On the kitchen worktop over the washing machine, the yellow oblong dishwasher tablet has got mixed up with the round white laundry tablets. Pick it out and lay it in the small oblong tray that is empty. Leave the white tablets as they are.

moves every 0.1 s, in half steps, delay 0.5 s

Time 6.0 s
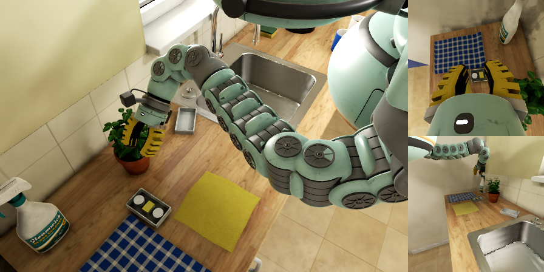C549 R463638356460571442418500557031e514603358

R500538500e500538500
R500536500e500538500
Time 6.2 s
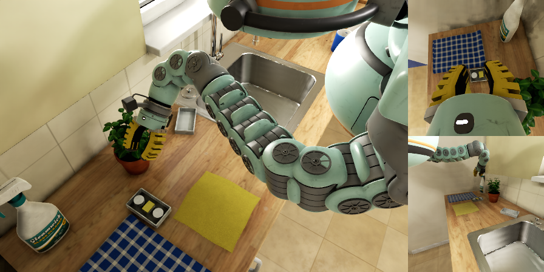C549 R464642356460571442418500557031e514607358

R502540501e500540500
R500542500e500542500
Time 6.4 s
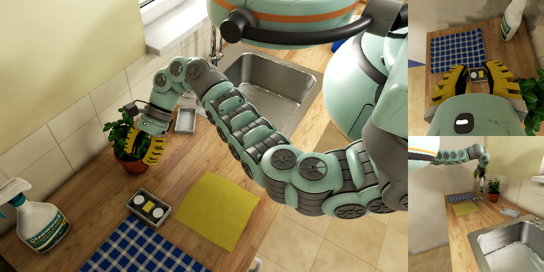C549 R463646356460571442418500557031e513611358

R498542499e500542500
R500538500e500538500
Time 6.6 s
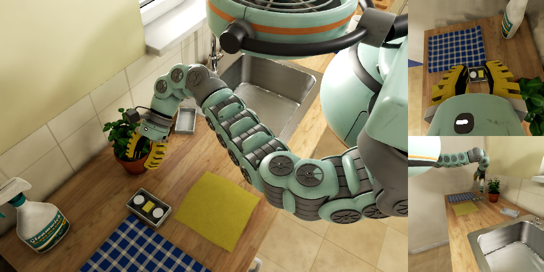C549 R463650356460571442418500557031e513615358

R500538500e500538500
R500538500e500538500
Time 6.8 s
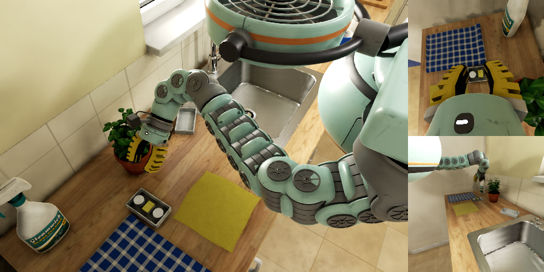C549 R464654356460571442418500557031e514619358

R500536500e500536500
R500538500e500538500
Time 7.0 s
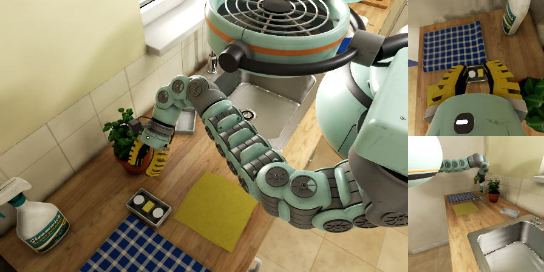C549 R463659356460571442418500557031e513624358

R500536500e500538500
R501540498e498540499
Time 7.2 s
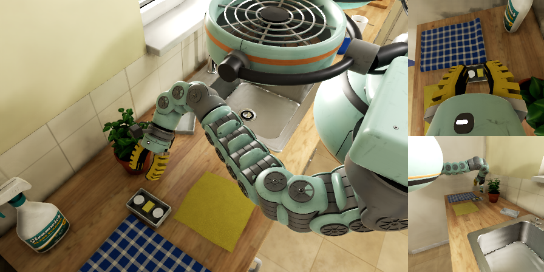C549 R463662356460571442418500557031e514627358

R500540500e500540500
R500540500e500538500
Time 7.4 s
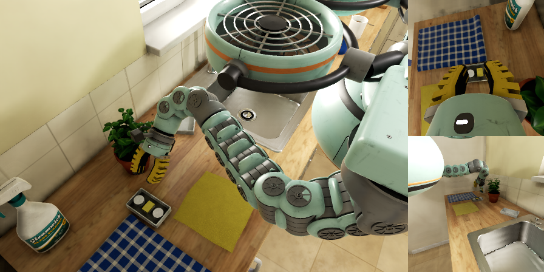C549 R463666356460571442418500557031e513631358

R500534500e500536500
R500538500e500538500
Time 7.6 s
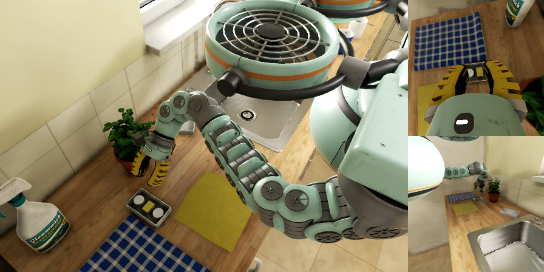C549 R463670356460571442418500557031e513635358

R500538500e500538500
R500540500e500540500
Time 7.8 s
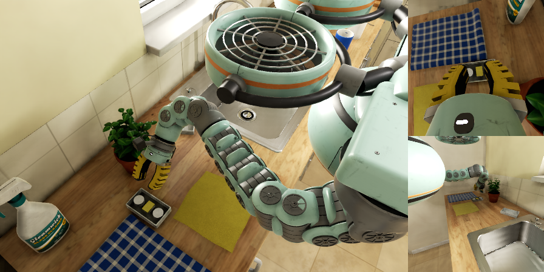C549 R464674356460571442418500557031e514639358

R500540500e500540500
R500538500e500538500
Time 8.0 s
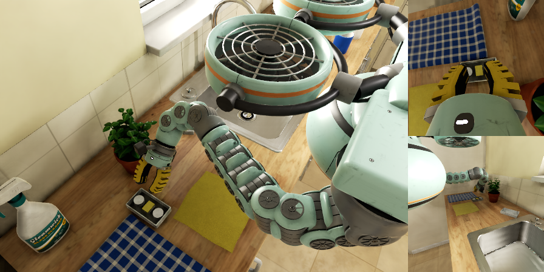C549 R463678356460571442418500557031e514643358

R500532500e500536500
R500526500e500532500
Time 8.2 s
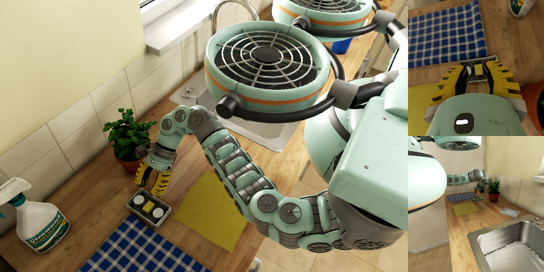C549 R463682356460571442418500557031e514647358

R500518500e500522500
hold
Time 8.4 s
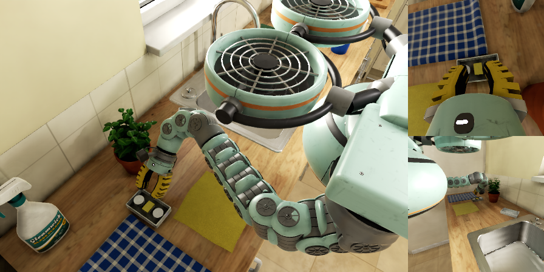C549 R463686356460571442418500557031e514651358

R500504500
hold
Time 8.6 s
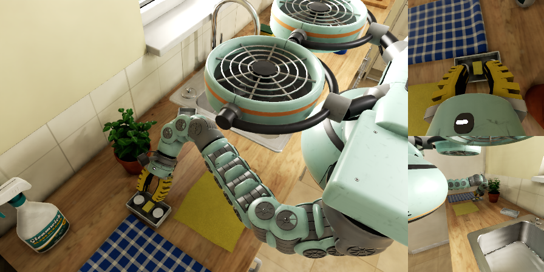C549 R463690356460571442418500557031e514655358

hold
hold
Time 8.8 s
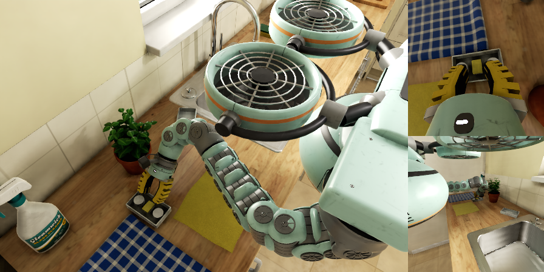C549 R464693356460571442418500557031e514658358

hold
hold
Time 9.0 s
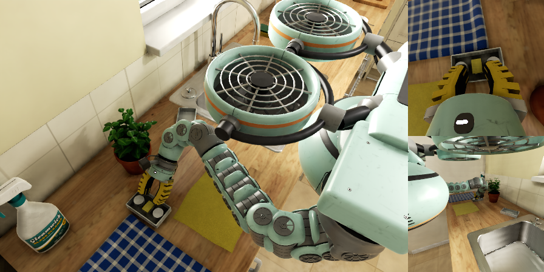C549 R464693356460571442418500557031e514658358

R500500500
hold
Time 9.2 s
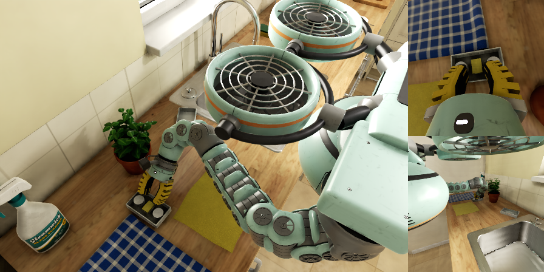C549 R464693356460571442418500557031e514658358

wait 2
R501506503500498500500
R501512503
R500518500
R498520496
R498516496
R497510498
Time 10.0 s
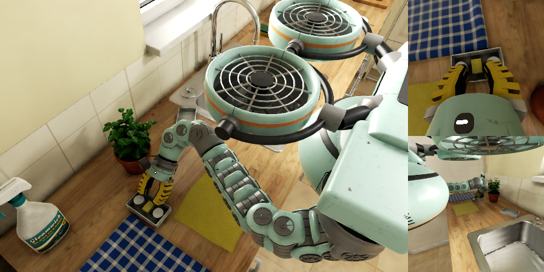C549 R464694356460571442418500557031e513658358

R498506496
R496504495
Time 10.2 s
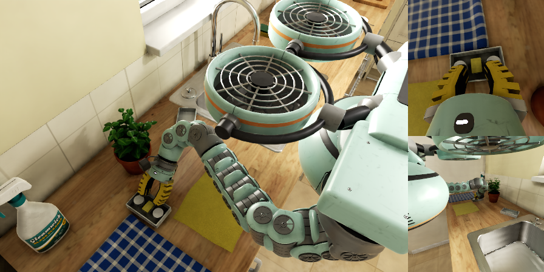C549 R464695356460571442417500556031e513659359

R497500493
R498500496
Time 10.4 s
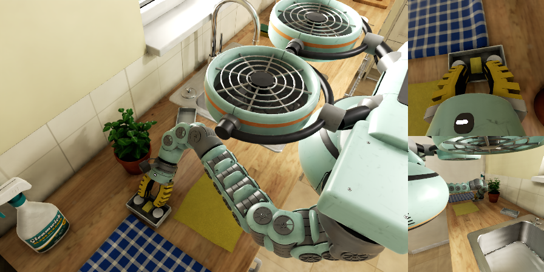C549 R463697356460571441417500556031e513660358

R498500496
R498500496
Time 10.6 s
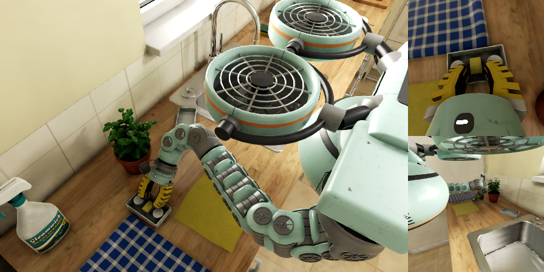C549 R463698355460571441417500556031e513660358

R498500496
R498500496
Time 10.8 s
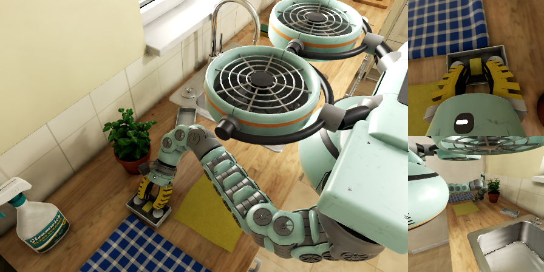C549 R463698355460571441417500556031e513660358

R498500496
R496500495
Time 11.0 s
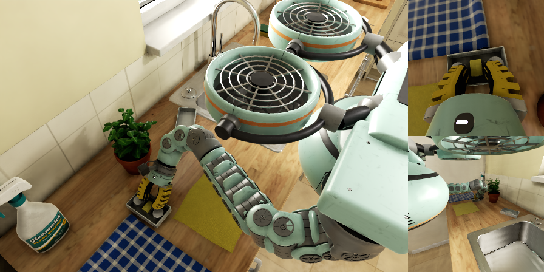C549 R462698354460571442417500556031e513660357

hold
R498500496
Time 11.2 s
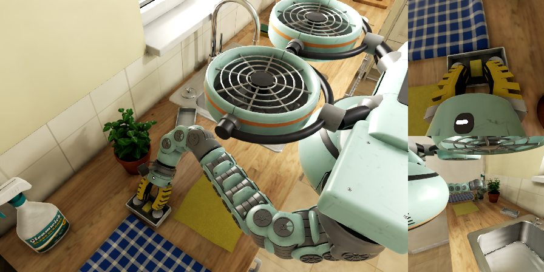C549 R462698354460571442417500556031e513660357

hold
hold
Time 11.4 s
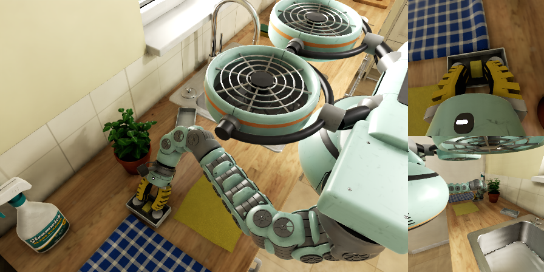C549 R462698354460571442417500556031e512660357

hold
hold
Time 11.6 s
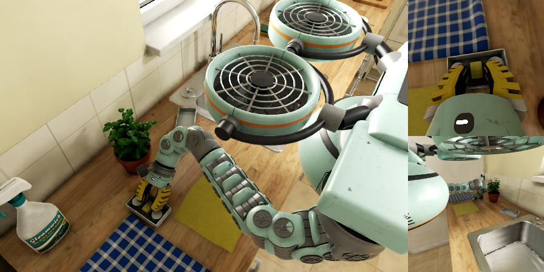C549 R462698353460571442417500556031e512660356

hold
R501502503
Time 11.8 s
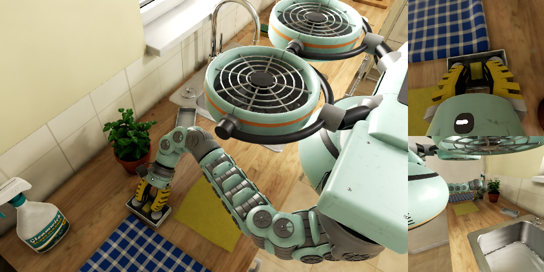C549 R461698353460571442417500556031e512660356

R501504505
R505508508
R505508508
R504506505
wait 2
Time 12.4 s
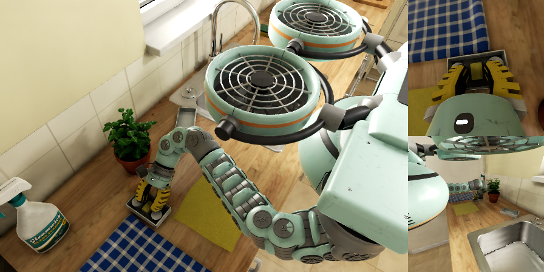C549 R461698353460571441417500556031e512661357

R500500500500500500486
hold
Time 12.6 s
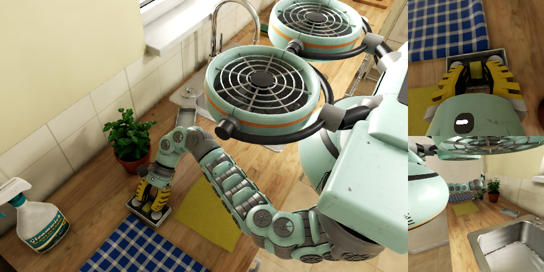C549 R462699354460571441417500556031e512661357

hold
hold
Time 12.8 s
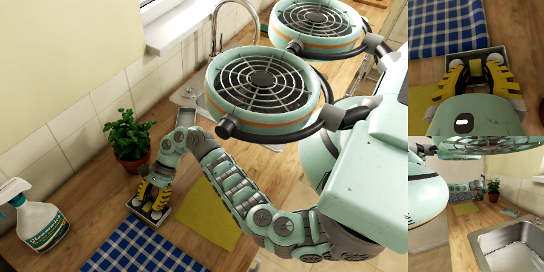C549 R462699354460571442417500556031e513661357

hold
hold
hold
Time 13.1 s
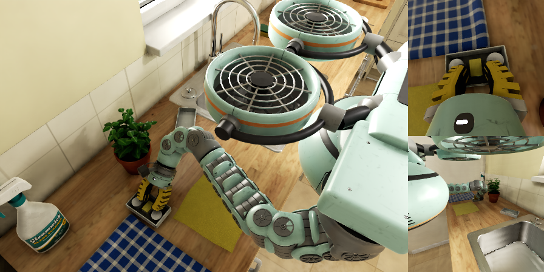C549 R462699354460571442417500556031e513661357

R500494500
R500486500500500500495
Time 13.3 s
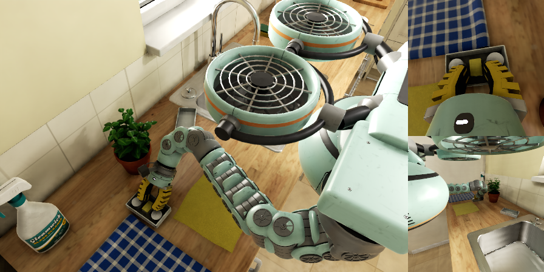C549 R462699354460571442417500556024e513661357

R500470500
R500462500
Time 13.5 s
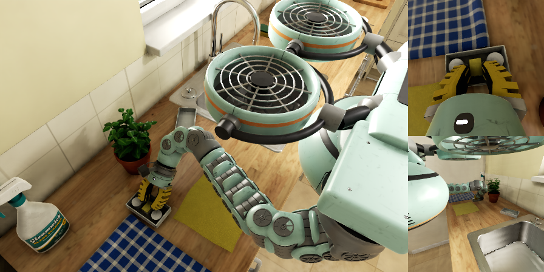C549 R462699354460571442417500556023e513661357

R500472500
hold
